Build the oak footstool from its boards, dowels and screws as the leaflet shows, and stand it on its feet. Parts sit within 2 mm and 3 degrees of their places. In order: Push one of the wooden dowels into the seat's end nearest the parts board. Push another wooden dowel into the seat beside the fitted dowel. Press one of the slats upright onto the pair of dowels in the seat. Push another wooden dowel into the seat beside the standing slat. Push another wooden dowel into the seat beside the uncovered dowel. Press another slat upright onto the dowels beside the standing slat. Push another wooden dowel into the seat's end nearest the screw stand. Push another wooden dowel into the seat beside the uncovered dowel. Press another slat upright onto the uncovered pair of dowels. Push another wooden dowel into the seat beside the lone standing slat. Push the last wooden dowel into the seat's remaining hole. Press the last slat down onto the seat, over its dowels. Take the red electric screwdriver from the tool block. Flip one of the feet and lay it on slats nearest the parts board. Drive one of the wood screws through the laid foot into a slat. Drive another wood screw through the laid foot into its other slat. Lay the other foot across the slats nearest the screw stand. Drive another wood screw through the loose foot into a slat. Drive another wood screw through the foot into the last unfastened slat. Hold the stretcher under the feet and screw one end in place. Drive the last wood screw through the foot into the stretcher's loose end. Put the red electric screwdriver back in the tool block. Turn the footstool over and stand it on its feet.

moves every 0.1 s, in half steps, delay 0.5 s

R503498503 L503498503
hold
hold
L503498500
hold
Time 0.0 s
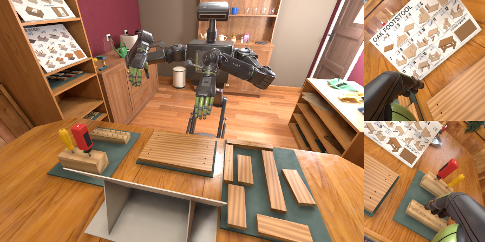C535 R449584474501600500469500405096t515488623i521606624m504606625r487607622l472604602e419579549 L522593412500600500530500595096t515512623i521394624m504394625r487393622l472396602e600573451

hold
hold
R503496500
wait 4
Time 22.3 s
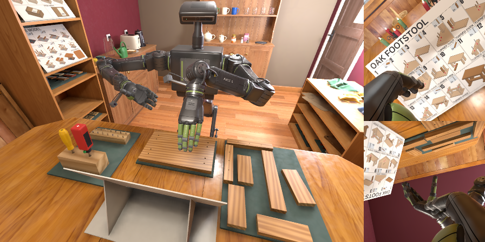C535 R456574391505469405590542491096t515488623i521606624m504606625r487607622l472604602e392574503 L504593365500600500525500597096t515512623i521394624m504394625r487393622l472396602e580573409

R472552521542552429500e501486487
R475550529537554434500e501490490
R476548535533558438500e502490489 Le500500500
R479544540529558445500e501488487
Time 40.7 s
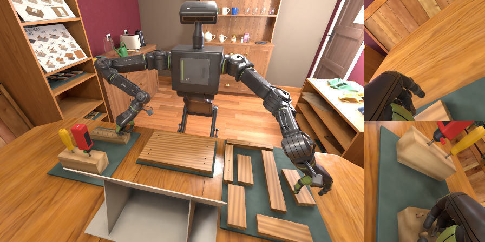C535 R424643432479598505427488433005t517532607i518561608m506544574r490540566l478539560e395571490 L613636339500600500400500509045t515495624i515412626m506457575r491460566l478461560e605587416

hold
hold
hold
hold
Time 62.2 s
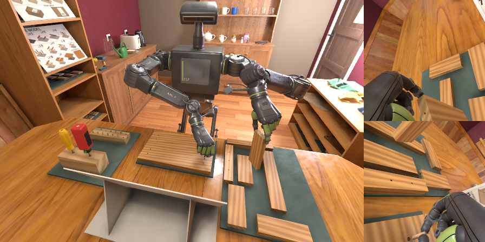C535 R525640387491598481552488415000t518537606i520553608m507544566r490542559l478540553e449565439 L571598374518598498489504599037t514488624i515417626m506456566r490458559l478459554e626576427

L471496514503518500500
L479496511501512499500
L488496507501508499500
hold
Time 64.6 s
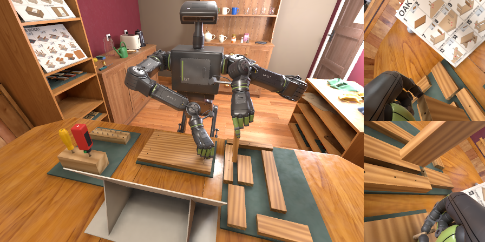C535 R525644387491598481552488415000t518537606i519553607m507544564r490543557l478541552e449568439 L555597380520598495525499597037t515488624i515417626m506456566r490458559l478459554e621575423

hold
Rt501503499i501497499
Rt500501500i500499500
Rt500498500i500502500
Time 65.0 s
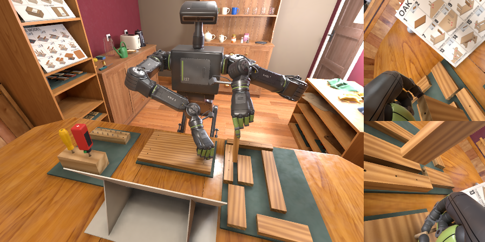C535 R525645387491598481552488415000t518537606i519553607m507545563r490543556l478541551e449569439 L555597380520598495525499597037t515488624i515417626m506456566r490458559l478459554e621575423

Rt500495500i499504499
Rt500495500i499504499
Rt500497500
Rt500500501i499504501m500499505r500500503l501499503
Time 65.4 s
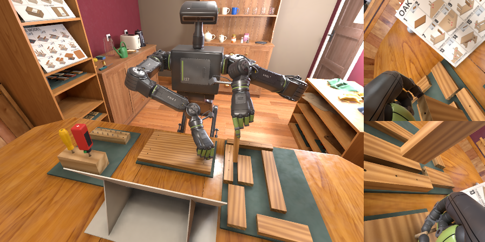C535 R525645387491598481552488415000t518537606i519553608m507545563r490543556l478541551e449569439 L555597380520598495525499597037t515488624i515417626m506456566r490458559l478459554e621575423

Rm500499506r500498506l500499503
R499486501507502501500m499500506r500496505l501498504
R500464500520502505500i500501500m499500506r500498505l501499504
R497460509527502506500m500500502r500501503l501499504
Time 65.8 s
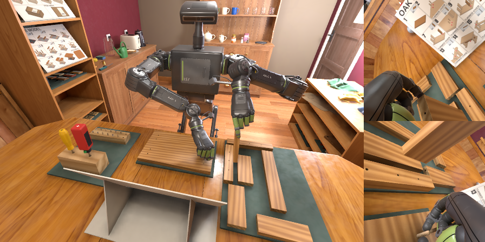C535 R526646387491598481552488415005t517532606i518558607m507545563r490543556l478541551e449569439 L555597380520598495525499597037t515488624i515417626m506456566r490458559l478459554e621575423

R491476522531504507500m500500502r500501503l500500504
R488494524526504505500m500500502l500500502e508482500
R492502514l500500501e506490500
R496510507r500499501e504504498 L497496503
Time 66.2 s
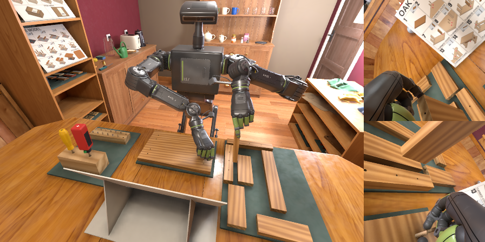C535 R525642387489599488551495414005t517533607i518561608m506544570r490540562l479539556e451565438 L555597380520598495525499597037t515488624i515417626m506456566r490458559l478459554e621575423

R497512506m500499501
R497514506
R499520507501500501500m500500501
R497524509
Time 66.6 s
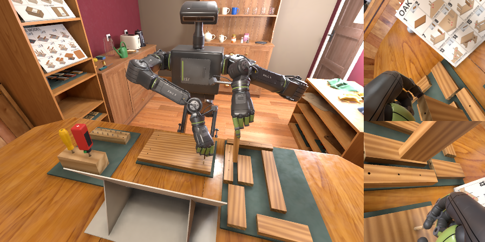C535 R524640391486599505549511414005t517533607i518561608m506544573r490541565l479539559e452560438 L555597380520598495525499597037t515488624i515417626m506456566r490458559l478459554e621575423

R496524510i499501503
R496524510i499502504
Lt499494500i501506500
Ri499503505
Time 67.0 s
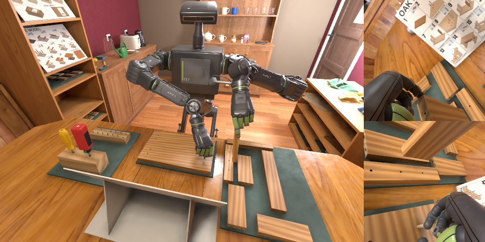C535 R524642391486599504549511413004t517533607i518561606m506543574r490540566l479539559e453561438 L555597380520598495525500597037t515488624i515417626m506456566r490458559l478459554e621575423

hold
Ri499504506
R495502511t499488501i497518505 Lt501489499i501511499
R495474511t497481506i495535512 Lt501482498i501518498l500500499
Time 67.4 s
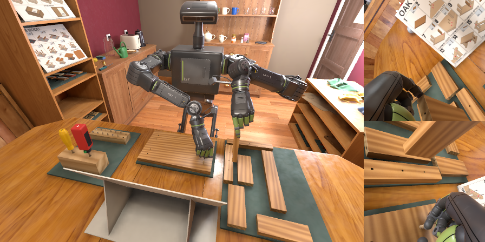C535 R524644391486599504549510413004t517533607i518560605m506544574r490540566l479539559e453562438 L555597380520598495525500597037t515488624i515417626m506456566r490458559l478459554e621575423

R489442506501498499500t497478512i497539514 Lt501479497i501521497m500500498r499500498l500500498
R475418504501496493500t497483512i499521509e458454518 Lt501478497i501521497r499499498l500499498
R453408506501494484500t500490508i501499504e430454531 Lt502478497m500500498
R435412508502492477500t498497503i500490502e404470544 Lr500499499
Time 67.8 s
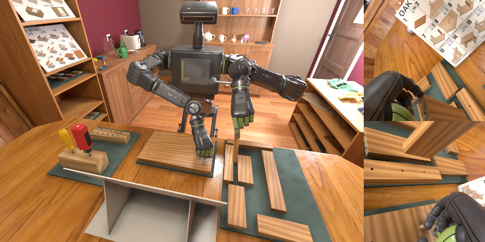C535 R524643392486599504549511413008t517530607i518563607m506544574r490540566l479539559e452562438 L555597380520598495525499597036t514488625i516417626m506456566r490458559l478459554e621575423

R427416508502490472500t500500501i500492501e396488553 L493496504m500499499l500500499
R424418508502490472500t499500500 L485498505
R425418507503490473500t500499500 L472498507
R425418507505490472500 L461496510
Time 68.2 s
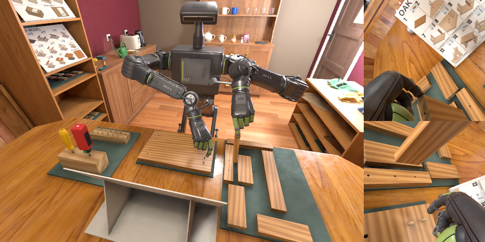C535 R519628393491599505552509415049t514506621i515597622m506544574r490540566l479539559e443553442 L555597380520598496525499597035t514487625i515418626m506456564r490457557l478458552e621575423

R431424507503492473500 L447498513e458488474
R439438506501492479500 L431500515e448478471
R458456504501494484500 L424502517e438474469
L426504518e441468472
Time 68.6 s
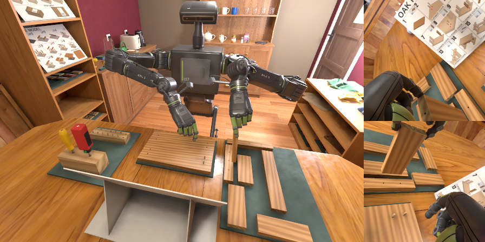C535 R503610394511599507559499419045t513506622i515589623m506544574r490540566l479539559e421552455 L551597381520598496525499597036t515487625i515418625m506455563r490457556l478458551e618575421

R499496501 L437508518e450470480
Re503498497 L451508514499500501500e456476486
L462504511
L475504509
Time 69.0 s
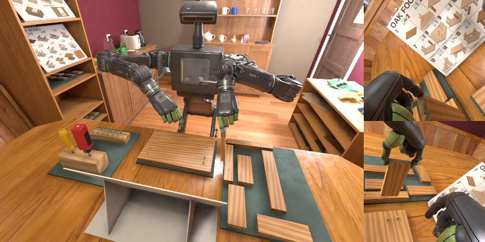C535 R491597395527596509562490422046t513505622i515589623m506544574r490540566l479539559e410556464 L537597383520598495525499597036t515487625i515418625m506455563r490457556l478458551e607571415

L486500506
R500498503
hold
hold
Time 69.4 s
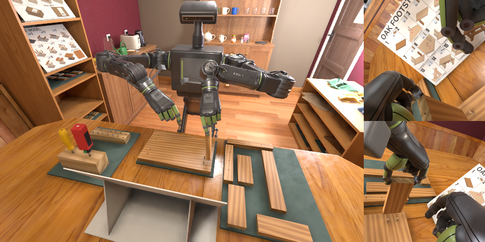C535 R491597395528596510562490422046t513505622i515589623m506544574r490540566l479539559e410557465 L526600386520598495524500597036t515487625i515418625m506455563r490457556l478458551e597567411

hold
L499500501
L499502499
L499504499
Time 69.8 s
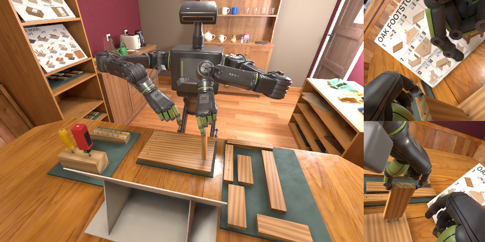C535 R491596395528596510562490422046t513505622i515589623m506544574r490540566l479539559e410557465 L524600387520598495524500597036t515487625i515418625m506455563r490457556l478458551e596567411

L500504500
L500502500
L499502499
L499504501
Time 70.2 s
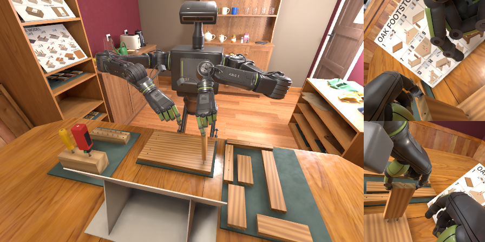C535 R491596395528596510562490422046t513505622i515589623m506544574r490540566l479539559e410557465 L523600386520598495525500597036t515487625i515418625m506455563r490457556l478458551e595567411

L500504503
L501504501
L501504501
L506502500500500503500
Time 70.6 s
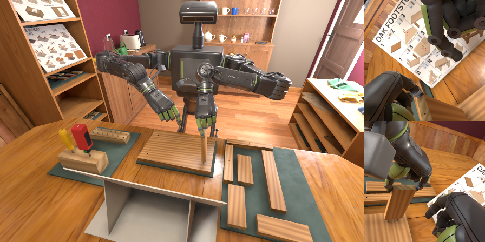C535 R491596395528596510562490422046t513505622i515589623m506544574r490540566l479539559e410557465 L523602386520598495524500597036t515487625i515418625m506455563r490457556l478458551e595568411

L511500500502500507500
L514502500503500508500
L513504501503500508500
L509506503502500507500
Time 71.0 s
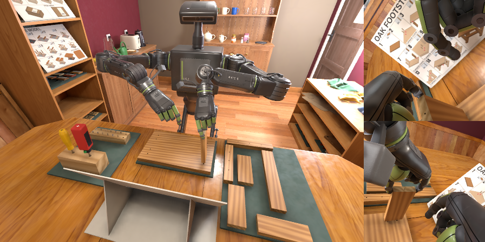C535 R491596395528596510562490422046t513505622i515589623m506544574r490540566l479539559e410557465 L523603386520598495524500597036t515487625i515418625m506455563r490457556l478458551e595569411

L506508503
L502508504
hold
hold
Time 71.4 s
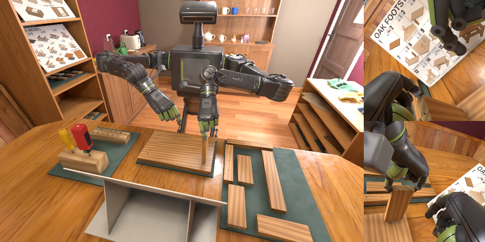C535 R491596395528596510562490422046t513505622i515589623m506544574r490540566l479539559e410557465 L525604385515599496524500597036t514487625i515418625m506455563r490457556l478458551e600570412

L500504503
L500502503
L500496503
L500492503
L500488503
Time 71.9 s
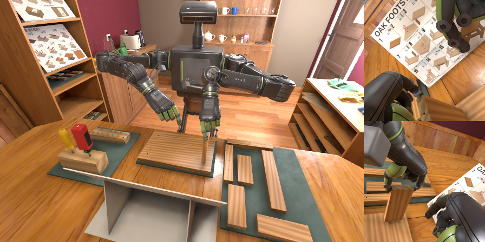C535 R491596395528596510562490422046t513505622i515589623m506544574r490540566l479539559e410557465 L526604385513599496524500597036t514487625i515418625m506455563r490457556l478458551e601571413

L499484504
L499482504499498501500
L499484504
R500498503
hold
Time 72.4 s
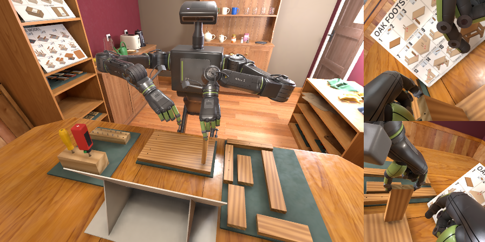C535 R491597395528596510562490422046t513505622i515589623m506544574r490540566l479539559e410557465 L526604385513599497524500597036t514487625i515418625m506455563r490457556l478458551e601571413

hold
hold
L500492500
L500490500
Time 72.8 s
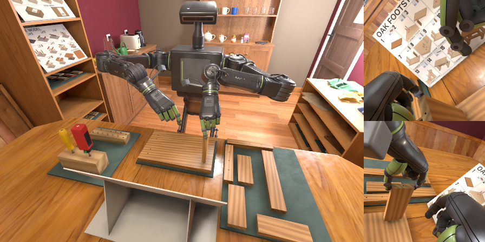C535 R491597395528596510562490422046t513505622i515589623m506544574r490540566l479539559e410557465 L526602386513599497524500597036t515487625i515418626m506455563r490457556l478458551e601570413

hold
L501494501
L501498501
L504500501
L506502503500500503500
L504504504
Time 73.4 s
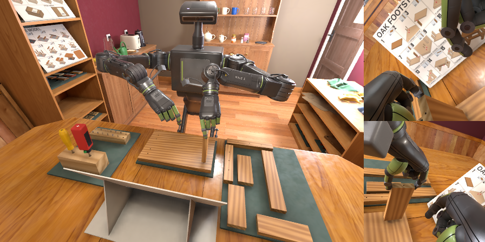C535 R491597395528596510562490422046t513505622i515589623m506544574r490540566l479539559e410557465 L526602385513599497524500597036t515487625i515418626m506455563r490457556l478458551e601570413

L503502503
L502500504
hold
L500498503
